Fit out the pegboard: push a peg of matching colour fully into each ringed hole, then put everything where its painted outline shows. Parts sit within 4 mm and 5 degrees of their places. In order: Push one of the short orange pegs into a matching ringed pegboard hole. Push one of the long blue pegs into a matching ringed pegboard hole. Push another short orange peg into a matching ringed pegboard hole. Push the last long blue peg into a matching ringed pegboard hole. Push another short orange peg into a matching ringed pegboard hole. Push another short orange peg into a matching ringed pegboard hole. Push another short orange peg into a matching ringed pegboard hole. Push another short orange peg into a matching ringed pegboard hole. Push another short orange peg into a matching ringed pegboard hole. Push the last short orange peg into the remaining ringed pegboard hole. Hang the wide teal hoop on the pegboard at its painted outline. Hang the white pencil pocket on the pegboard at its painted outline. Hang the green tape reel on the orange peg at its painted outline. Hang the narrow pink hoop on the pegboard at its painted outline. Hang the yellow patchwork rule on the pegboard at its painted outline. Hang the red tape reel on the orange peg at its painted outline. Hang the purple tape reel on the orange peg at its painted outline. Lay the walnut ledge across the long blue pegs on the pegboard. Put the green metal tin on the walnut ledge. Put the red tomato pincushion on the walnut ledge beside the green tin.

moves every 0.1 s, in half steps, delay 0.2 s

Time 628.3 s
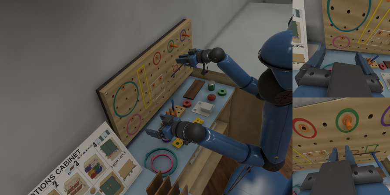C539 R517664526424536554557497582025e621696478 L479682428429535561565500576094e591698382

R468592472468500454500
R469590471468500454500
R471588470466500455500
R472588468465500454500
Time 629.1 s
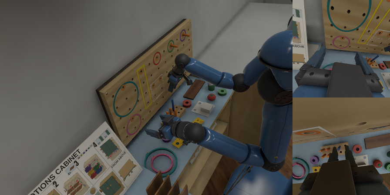C539 R503707512477596517556499583025e589680485 L479682428429535561565500576094e592698382

R499532490490500488500
R502516496
hold
hold
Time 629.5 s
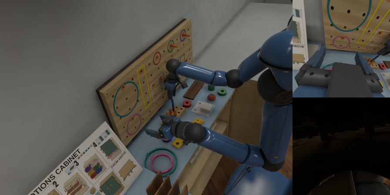C539 R502715509489599508556500583025e585676486 L479682428429535561565500576094e591698382

hold
R500510500
R502524499
R502536499
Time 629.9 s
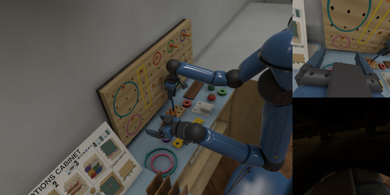C539 R502716509488599508556500583025e585676486 L479682428429535561565500576094e591698382

R502542499
R500534500
R500524500
R500512500
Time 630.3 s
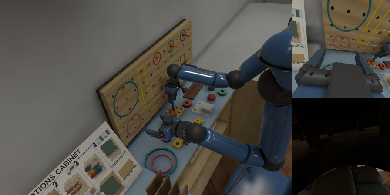C539 R503724509488599508556500583025e586678486 L479682428429535561565500576094e591698382

hold
hold
R500498500500500500475
hold
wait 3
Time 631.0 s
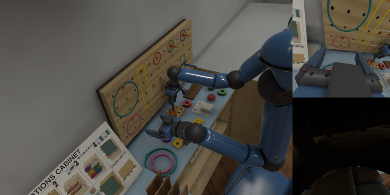C539 R502725509488599508556500583025e586678486 L479682428429535561565500576094e591698382

hold
hold
hold
R500484500
R502466499
